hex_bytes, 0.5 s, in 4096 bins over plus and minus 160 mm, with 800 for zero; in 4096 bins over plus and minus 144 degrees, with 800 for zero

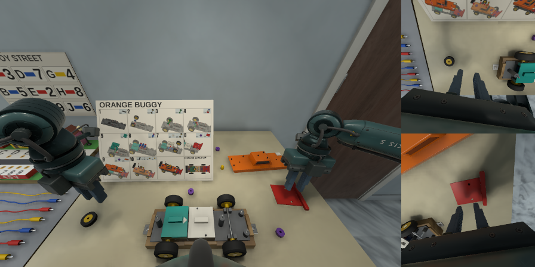R 293 375 249, -7 98 -18, 100 5 -8, 26. L -259 313 182, 1 100 0, 98 -1 -22, 25. Base. Head 0 35. Camera 441, 0 57 82, 100 0 0

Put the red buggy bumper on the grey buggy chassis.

8C09E68317E3816815C43800800800800800800C63800800800800800
